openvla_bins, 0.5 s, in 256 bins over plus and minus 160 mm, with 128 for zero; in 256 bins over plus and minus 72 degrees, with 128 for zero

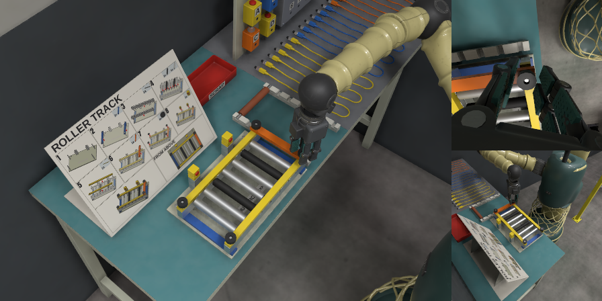R 207 1 1296, 0 58 81, 43 74 -52, 34. Base. Camera 1151, 0 -58 -82

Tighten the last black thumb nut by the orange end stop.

128 128 128 128 126 125 35 128 128 128
